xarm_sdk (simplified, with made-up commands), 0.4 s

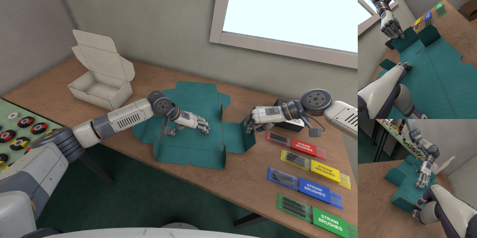R 486 -259 64, 3 19 -98, 14 97 19, 0, tips 15 38 124, 17 51 125, 7 43 68, -10 40 61, -21 39 55. L 504 -18 -3, 2 -2 -100, -10 99 -2, 96, tips 15 37 105, 21 -130 107, 4 -130 108, -12 -131 104, -31 -125 83. Base. Head 3 50. Camera 123 4 564, 64 3 -77, 5 -100 0
right.set_servo_cartesian([486.4, -259.4, 63.8, 168.9, -0.1, 171.7])
right.set_gripper_position(0)
right.move_thumb(15.0, 38.2, 123.8)
right.move_index(17.0, 50.5, 125.2)
right.move_middle(6.5, 43.4, 68.3)
right.move_ring(-9.8, 40.1, 60.6)
right.move_little(-20.8, 39.2, 55.0)
left.set_servo_cartesian([504.3, -17.6, -2.9, -178.7, 1.1, -174.0])
left.set_gripper_position(850)
left.move_thumb(15.0, 37.0, 105.2)
left.move_index(21.1, -130.1, 107.0)
left.move_middle(4.1, -130.4, 108.2)
left.move_ring(-12.4, -131.0, 104.2)
left.move_little(-30.8, -125.4, 82.9)
base.move(0.0, 0.0, 0.0)
head.move(2.9, 50.4)

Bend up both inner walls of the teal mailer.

right.set_servo_cartesian([490.6, -225.3, 98.3, 183.4, 0.1, 171.7])
right.move_thumb(17.2, 56.0, 117.0)
right.move_index(19.6, 33.6, 117.6)
right.move_middle(6.5, 43.4, 64.4)
right.move_ring(-9.7, 41.0, 56.7)
right.move_little(-21.1, 40.2, 52.3)
left.set_servo_cartesian([503.4, -13.5, -17.6, -181.6, 0.1, -174.0])
left.move_thumb(13.8, 31.0, 109.2)
left.move_index(21.1, -130.1, 107.1)
left.move_middle(3.6, -110.5, 117.1)
left.move_ring(-12.4, -130.5, 104.8)
left.move_little(-30.4, -125.5, 82.9)
base.move(-0.1, 0.0, 0.0)
head.move(3.1, 50.4)
